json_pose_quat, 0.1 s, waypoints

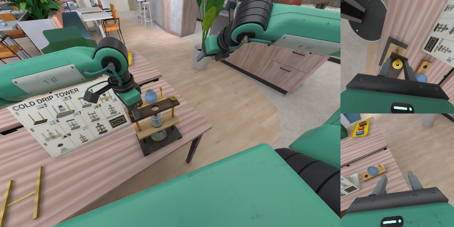R 539 -331 1147, 70 -4 -71, -6 -100 0, 60. L 439 14 1030, 0 1 -100, 92 39 1, 37. Base. Camera 128 -27 1362, 61 -21 -77, -33 -94 0
{"right": {"position": [0.539, -0.331, 1.147], "rotation": [0.012, 0.924, -0.028, 0.382], "gripper": 0.060}, "left": {"position": [0.439, 0.014, 1.030], "rotation": [0.001, -0.553, -0.833, -0.004], "gripper": 0.037}, "base": [0.000, 0.000, 0.000]}

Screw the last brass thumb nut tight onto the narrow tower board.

{"right": {"position": [0.539, -0.332, 1.147]}, "left": {"position": [0.439, 0.015, 1.030], "rotation": [0.001, -0.342, -0.940, -0.005]}}
